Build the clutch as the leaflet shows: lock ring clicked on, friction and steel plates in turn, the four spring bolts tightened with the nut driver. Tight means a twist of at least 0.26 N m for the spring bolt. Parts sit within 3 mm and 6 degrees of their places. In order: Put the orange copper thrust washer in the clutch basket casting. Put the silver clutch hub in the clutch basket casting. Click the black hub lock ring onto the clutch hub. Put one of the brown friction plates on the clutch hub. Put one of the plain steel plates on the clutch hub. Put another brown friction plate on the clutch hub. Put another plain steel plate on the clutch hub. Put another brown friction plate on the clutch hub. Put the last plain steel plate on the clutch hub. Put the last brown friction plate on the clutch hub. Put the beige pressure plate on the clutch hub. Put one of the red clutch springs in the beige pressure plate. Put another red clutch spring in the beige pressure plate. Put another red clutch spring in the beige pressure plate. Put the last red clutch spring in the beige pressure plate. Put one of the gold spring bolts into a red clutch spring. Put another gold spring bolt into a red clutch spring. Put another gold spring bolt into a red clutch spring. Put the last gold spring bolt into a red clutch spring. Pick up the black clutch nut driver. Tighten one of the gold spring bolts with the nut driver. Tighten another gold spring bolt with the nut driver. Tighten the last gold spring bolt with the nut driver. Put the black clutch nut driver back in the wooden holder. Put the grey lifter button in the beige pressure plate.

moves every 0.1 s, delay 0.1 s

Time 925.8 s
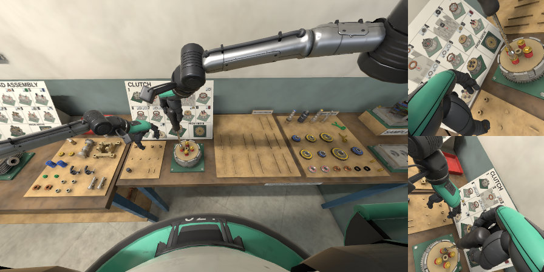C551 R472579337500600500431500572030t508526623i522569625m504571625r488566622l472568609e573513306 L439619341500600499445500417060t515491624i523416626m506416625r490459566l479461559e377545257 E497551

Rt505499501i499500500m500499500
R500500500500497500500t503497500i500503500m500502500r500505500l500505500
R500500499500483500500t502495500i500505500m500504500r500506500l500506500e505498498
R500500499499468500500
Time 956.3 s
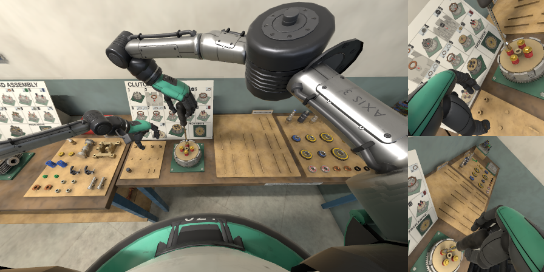C551 R478578344500600500600500503037t515522625i522572626m503574626r488571622l473572609e526519304 L439619341500600499445500417060t515491624i523416626m506416625r490459566l479461559e377545256 E497551

R500501500499484500500t500496499i499504499m500503499r500505500l500505500e511500504
R500501499499461500500t500495500i499505500m500505500r500506500l500506500e528503511
R500500499500445500500i500505500
R500499500500440500500
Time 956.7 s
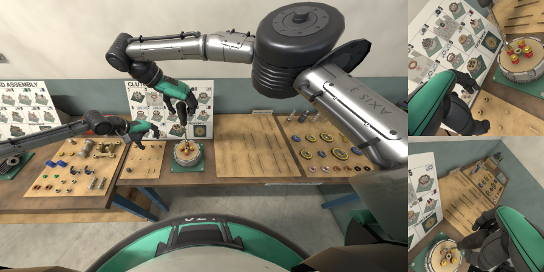C551 R478578344500600499596500529041t515519624i521575625m504575625r488576622l473577609e532520306 L439619341500600499445500417060t515491624i523416626m506416625r490459566l479461559e377545256 E497551

R501500499499440500500
R500500498499441500500
R500500498499440501500
R500501498499440501500
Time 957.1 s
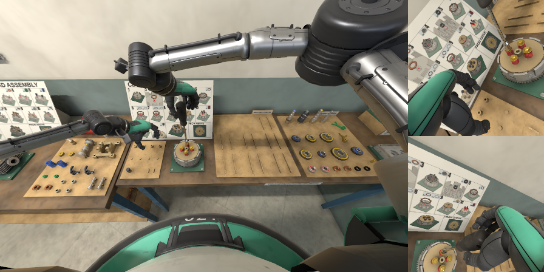C551 R478578344500600500538500592046t515517625i521577625m504577625r488578622l473579609e552516309 L439618341500600500445500417060t515491624i523416626m506416625r490459566l479461559e376545256 E497551

R500501498499441501500e553503493
R501501498499442501500
R501500499499446501500
R501499500499452501500
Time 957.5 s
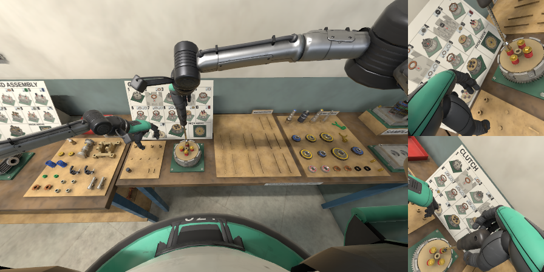C551 R478578343501600500445500583046t515517625i521577625m504577625r488578622l473579609e576518306 L439618341500600499445500417060t515491624i523416626m506416625r490459566l479461559e376545256 E497551

R501500500499456501500e514512497
R500500500498457501500
R500499500498457501500
R500500500498456501500e490539505
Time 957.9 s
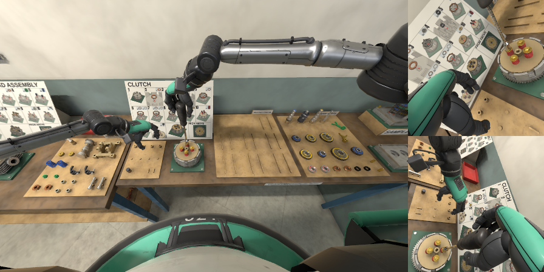C551 R478578343501600501408501539046t515517625i521577625m504577625r488578622l473579609e580523306 L439618341500600500445500417060t515491624i523416626m506416625r490459566l479461559e377545256 E497551

R500500500499452501500e478542507
R501501500498446501500
R501500500498442500500
R500499500499440500500t500503500i500499500m500498500r500498500l500497500e440496508
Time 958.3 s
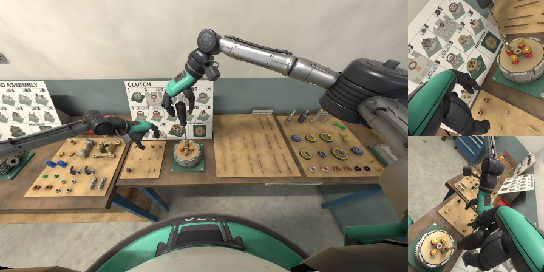C551 R479578343500600500408500460046t515517625i521577625m504577625r488578622l473579609e565538309 L439619341500600499445500417060t515491624i523416626m506416625r490459566l479461559e376545256 E497551

R499498500499439500500t500505500i500495500m500495500r500495500l500495500
R499498501499441500500t500506500i500494500m500494500r500493500l500494500e426480496
R500499499499460499500t500505500i500489500m500490500r500489500l500494500
R500497500500483499500t500505500i500495500m500495500r500495500l500495500
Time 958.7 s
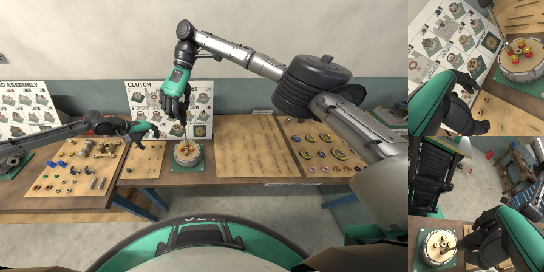C551 R479578343499600500469499405036t515522625i521572625m504572625r488573622l473574609e540532309 L439619341500600499445500417060t515491624i523416626m506416625r490459566l479461559e377545256 E497551

Rt500504500i500495500m500495500r500495500l500495500
R502499500t500500499i500499500m500499500r500497500l500495500
Rt501508498i500494499m500498499r500494500l500494500
Rt501516495i500490497m500496498
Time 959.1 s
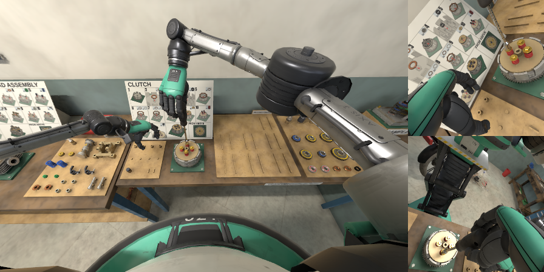C551 R479578343500600500476499403029t515524624i521568626m504566625r488566622l473568609e538532309 L439619341500600499445500417060t515491624i523416626m506416625r490459566l479461559e376545256 E497551

Rt501516496
R499499500500502500500t502517496i499489497m500496499r500498500l500498500
R500500500501520500500t503520495i499487496m500495499
R501501499501543499500t503523493i499485495m500494498e556503507
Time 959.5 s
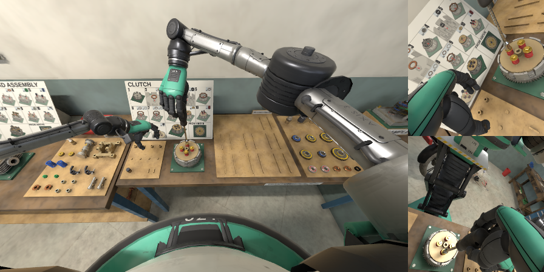C551 R479578343500600500472500404024t515527624i521567625m504565624r488561622l473564609e542532310 L439619341500600499445500417060t515491624i523416626m506416625r490459566l479461559e377545256 E497551

R502501499500557500500t503525492i499483495m500493498
R502501498500561501500t503526491e570500497
R501501498500560501500t504528490i499481494m501492498r500499500l500499500
R499501498500559501500t504525492i499482495e551484489
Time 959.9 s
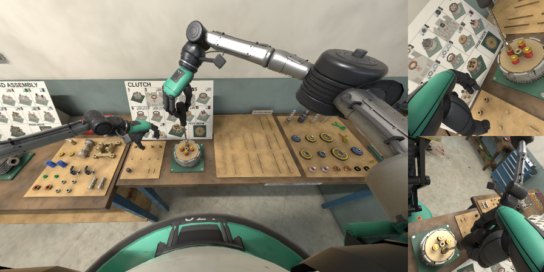C551 R478578343501600500411501454023t514528624i521567625m503565625r488561622l473563609e569532309 L439619341500600499445500417060t515491624i523416626m506416625r490459566l479461559e376545256 E497551

R498501499500554501500t504521494i499485496m501493498e536474490
R499502500500547501500t504518495i499488497m500495498
R500502500500543500500t503513497i499491498m500496499
R500502500501542500500t503509498i499492498m500497499e499468495
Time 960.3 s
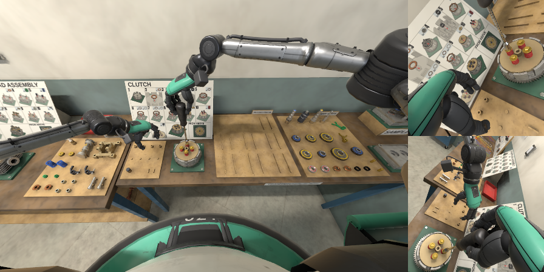C551 R478578343500600500404500527024t515527624i522567626m504564625r488560622l473562609e580521306 L439619341500600500445500417060t515491624i523416626m506416625r490459566l479461559e377545257 E497551

R500502500501542500500t502507499i499493499m500498500e494479498
R500502499500543499500t502507499i499494499e491504504
R499502500500549499500t502508498i499492498e480513509
R499502502501556499500t502508498i500494498
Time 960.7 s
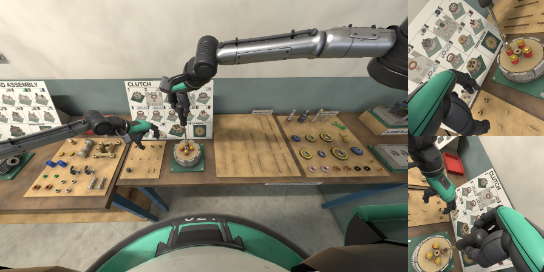C551 R478577343500600499431500572025t515526625i521567626m504564625r488560622l473562609e578517306 L439618341500600499445500417060t515491624i523416626m506416625r490459566l479461559e377545257 E497551

R499502502501560499500t502506499i500495499m500499500
R499501501501561499500t502508499i500494499e446498508
R499501501501561498500t502512497i499492498m500498499e443494503
R500501501501561498500t502513497i499491498
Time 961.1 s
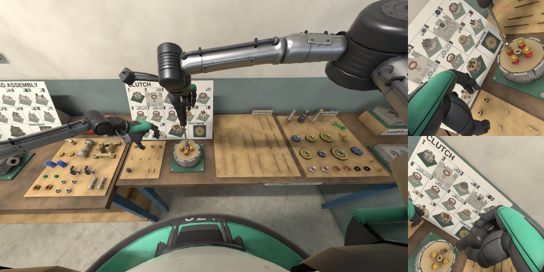C551 R477578343499600499508501600025t515525625i521567626m504564625r488560622l473562609e561518309 L439619341500600499445500417060t515491624i523416626m506416625r490459566l479461559e377545257 E497551

R500500500501561498500t502511498i499493498
R500500500500561499500t502509498
R501500500500561499500t502508498e452508490
R502500499500558499500i500494498e453494486
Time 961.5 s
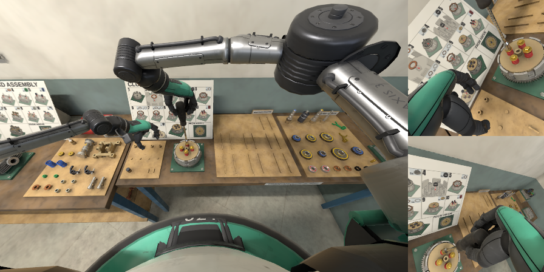C551 R478578344499600500583501556025t515526624i521567626m504564625r488560622l473562609e539521309 L439618341500600500445500417060t515491624i523416626m506416625r490459566l479461559e377545256 E497551

R501499499501538499500t502509498i500493498e469490488
R500498500500515500500t502513497i500491498m501497499
R500499500t502514497i499490498
Rt502513497
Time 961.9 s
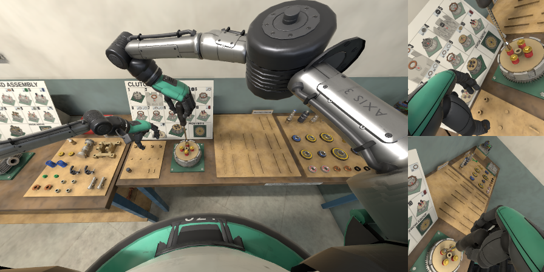C551 R478578344500600500600500503025t515526624i521567625m504564625r488560622l473562609e527519304 L439619341500600499445500417060t515491624i523416626m506416625r490459566l479461559e377545256 E497551

Rt502511498i499491498
R501499498t501509498i500492498
R501499496t501507498i500494498m500498499
R501500496t500503500i500498500m500499500
